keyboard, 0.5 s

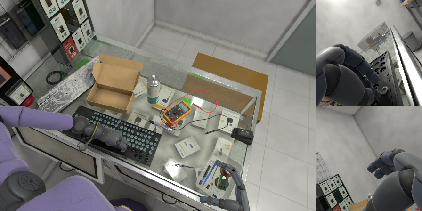R 166 527 72, -86 12 50, 43 -37 83, 83, tips 17 -11 104, 26 92 107, 7 92 107. L -127 815 253, 42 90 -12, -89 43 14, 6, tips 16 -29 106, 26 -51 107, 7 -51 107. Camera 855, 4 87 50, 100 -4 0

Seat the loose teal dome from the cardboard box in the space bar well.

L> a8 r33 w7 x1
